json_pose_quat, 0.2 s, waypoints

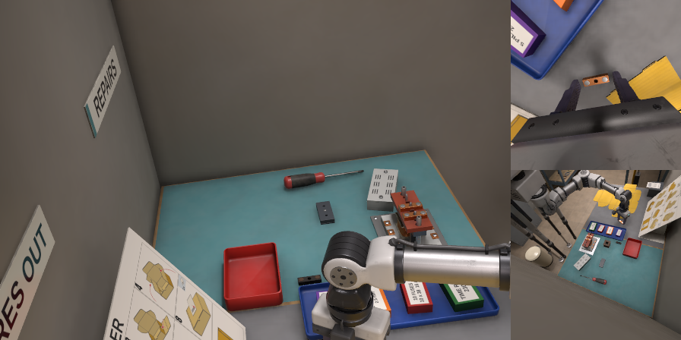R 749 224 17, 0 0 -100, -86 52 0, 60. Base. Camera 846 821 785, 2 -85 -53, -99 6 -13
{"arm": {"position": [0.749, 0.224, 0.017], "rotation": [0.001, -0.491, 0.871, -0.002], "gripper": 0.060}, "base": [0.000, 0.000, 0.000]}

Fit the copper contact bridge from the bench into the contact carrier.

{"arm": {"position": [0.749, 0.224, 0.013]}}
